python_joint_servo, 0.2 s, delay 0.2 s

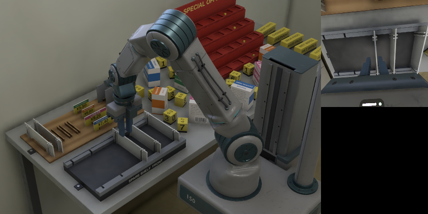R joints 32 27 -52 126 32 41 -16, 153 -381 102, 0 -1 -100, -100 1 0, 20. Torso joints 544. Base. Camera 965 611 1115, -57 -58 -58, -72 70 0
arm.servo_j([0.561, 0.466, -0.908, 2.199, 0.566, 0.715, -0.275])
arm.gripper.move(0.020)
torso.move(0.544)
base.move(0.000, 0.000, 0.000)

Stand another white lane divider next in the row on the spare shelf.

arm.servo_j([0.612, 0.601, -0.867, 1.887, 0.571, 0.912, -0.171])
